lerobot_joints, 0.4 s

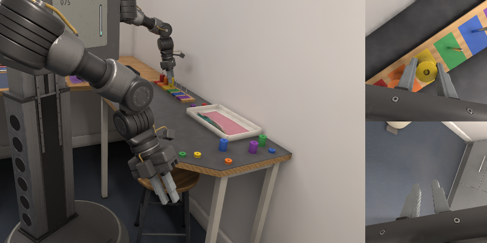R joints 93 24 -123 101 -46 -33 65, 608 -178 91, 52 5 -85, 84 10 53, 21. L joints 99 134 -115 79 -59 7 50, 2 770 57, 25 7 -97, 25 -97 0, 31. Torso joints 740. Base. Camera 918 -718 563, -44 81 -40, 85 51 10
{"right_j1.pos": 93.0, "right_j2.pos": 24.2, "right_j3.pos": -123.0, "right_j4.pos": 101.3, "right_j5.pos": -45.5, "right_j6.pos": -32.7, "right_j7.pos": 64.8, "right_grip.pos": 19, "left_j1.pos": 99.4, "left_j2.pos": 134.1, "left_j3.pos": -115.2, "left_j4.pos": 78.7, "left_j5.pos": -59.0, "left_j6.pos": 6.7, "left_j7.pos": 50.5, "left_grip.pos": 28, "t1.pos": 740.2, "forward.pos": 0.0, "left.pos": 0.0, "turn_left.pos": 0.0}

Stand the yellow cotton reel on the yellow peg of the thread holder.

{"right_j1.pos": 93.0, "right_j2.pos": 24.2, "right_j3.pos": -123.0, "right_j4.pos": 101.3, "right_j5.pos": -45.5, "right_j6.pos": -32.7, "right_j7.pos": 64.8, "right_grip.pos": 19, "left_j1.pos": 100.9, "left_j2.pos": 134.0, "left_j3.pos": -117.4, "left_j4.pos": 77.6, "left_j5.pos": -57.8, "left_j6.pos": 6.3, "left_j7.pos": 49.8, "left_grip.pos": 19, "t1.pos": 740.2, "forward.pos": 0.0, "left.pos": 0.0, "turn_left.pos": 0.0}
